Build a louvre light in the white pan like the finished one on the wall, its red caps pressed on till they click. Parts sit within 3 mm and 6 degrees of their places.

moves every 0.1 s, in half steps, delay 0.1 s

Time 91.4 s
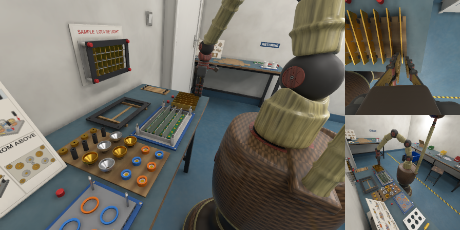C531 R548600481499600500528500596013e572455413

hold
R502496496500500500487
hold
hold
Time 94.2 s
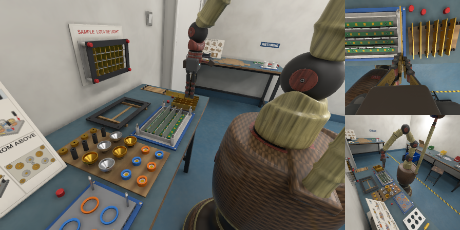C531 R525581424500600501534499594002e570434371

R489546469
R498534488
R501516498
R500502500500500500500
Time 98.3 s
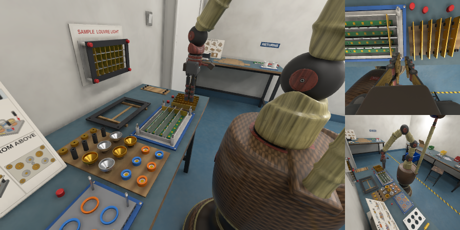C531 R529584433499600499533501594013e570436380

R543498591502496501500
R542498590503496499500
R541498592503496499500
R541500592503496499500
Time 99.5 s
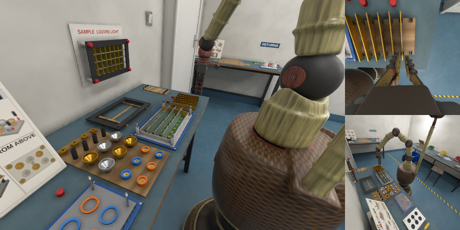C531 R546593474499600500528500596013e572449406

hold
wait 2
R499496497
R498496495
hold
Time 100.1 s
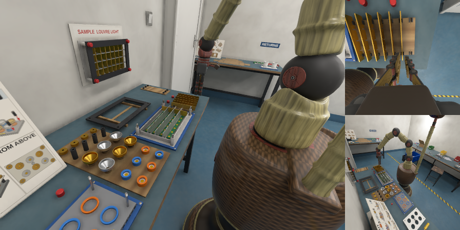C531 R546593474499600500528500596013e572449405

hold
R501496498
hold
R501504498
R503516499
R503526499
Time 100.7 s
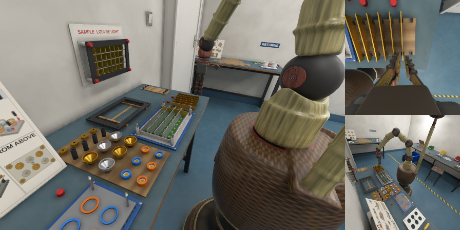C531 R546594474499600500528500596013e572450406

R501528498
R501520498
R501506498
R501498498
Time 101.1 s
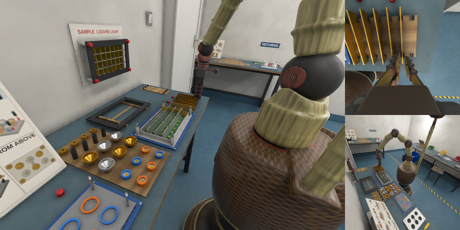C531 R546600474499600500528500596013e571452409

R501496498500500500487
hold
hold
hold
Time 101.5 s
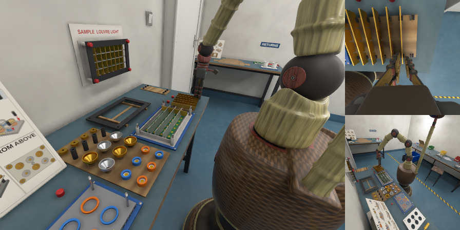C531 R546600474499600500528500596013e571452409

hold
hold
R499494497
R499484497
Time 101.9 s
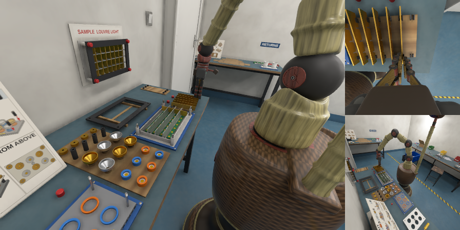C531 R546600474499600500528500596002e571452409

R501468498
R502448496
R499432493
R491424474
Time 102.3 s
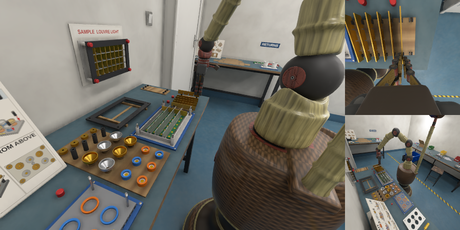C531 R546590473499600500528500596002e572447404

R481426453
R468450427500502500500
R463476410498504499500
R460494402498504499500
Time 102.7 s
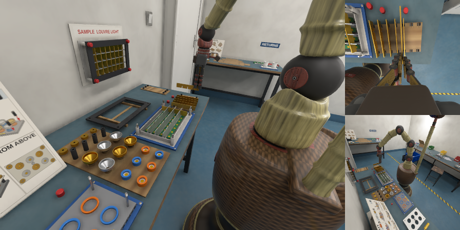C531 R540580459500600501530499596002e573439390

R459498404497504501500
R460498402
R462498403497504501500
R460498402
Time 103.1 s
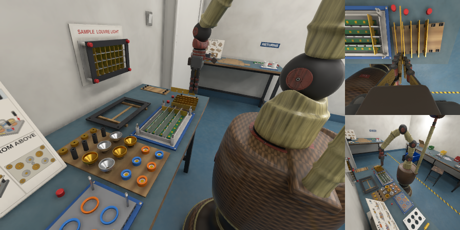C531 R532580439500600500532500595002e572435379

R460498402499504502500e497494451
R460500402e500498454
R463504405497502501500
R469524421497502501500
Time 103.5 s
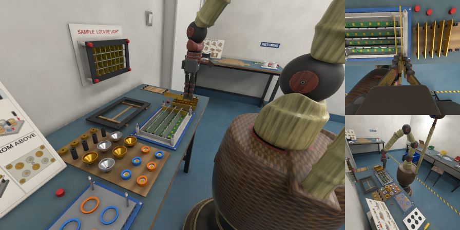C531 R523580418500600501534499594002e572434368

R475544441497502501500
R486546468
R497534488
R503516497
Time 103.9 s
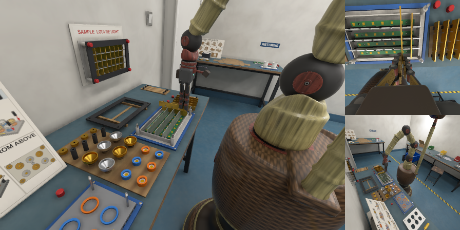C531 R519589410500600500535500594002e567436369

R503502499499502502500
hold
hold
hold
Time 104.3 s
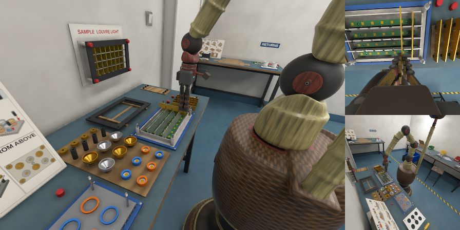C531 R519590410499600500536501593002e567437370

R502498501
R503498503
hold
R504498502
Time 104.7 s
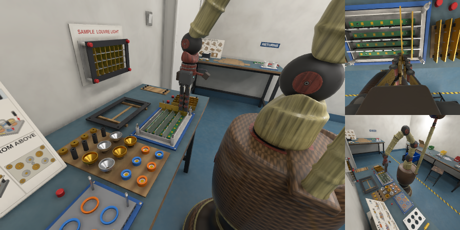C531 R519590410499600499536501593002e566437370

hold
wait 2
R500502500
R501508498502498501500
R503514499
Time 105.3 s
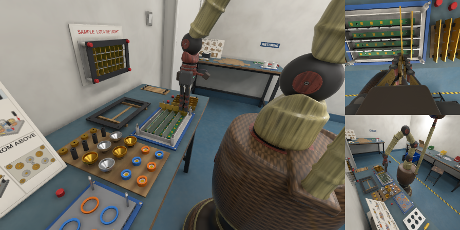C531 R519591410499600500535501593002e566437370

R503516499
R502518501
R502518501
R503518499
